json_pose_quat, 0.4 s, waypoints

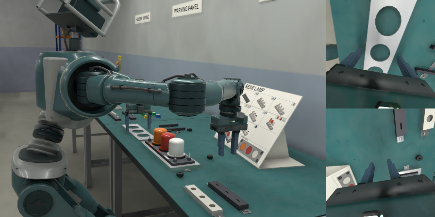R 466 -307 87, 0 0 -100, -100 0 0, 36. L 359 311 24, 0 0 -100, 100 0 0, 100. Base. Camera -113 -1164 419, 37 91 -19, 93 -37 2
{"right": {"position": [0.466, -0.307, 0.087], "rotation": [0.001, -0.707, 0.707, 0.000], "gripper": 0.036}, "left": {"position": [0.359, 0.311, 0.024], "rotation": [0.002, 0.706, 0.708, -0.001], "gripper": 0.100}, "base": [0.000, 0.000, 0.000]}

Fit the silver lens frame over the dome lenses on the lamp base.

{"right": {"rotation": [0.001, -0.707, 0.707, -0.001]}, "left": {"position": [0.358, 0.311, 0.013], "rotation": [-0.002, 0.707, 0.708, 0.000], "gripper": 0.082}}
